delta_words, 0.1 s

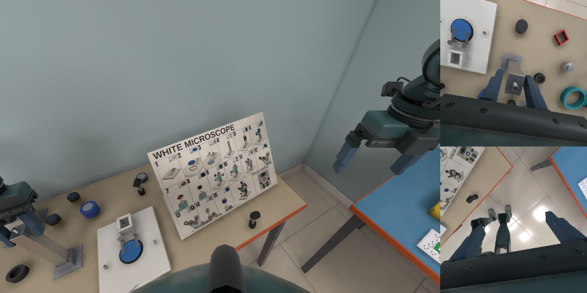R 305 277 249, -1 100 0, 100 1 -2, 110. L -446 424 174, 10 98 -19, -87 -1 -49, 38. Base. Camera 607, 0 66 75, 100 0 0

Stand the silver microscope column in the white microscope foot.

R right 0 L right 1 down 7 near 2 tipaway 0
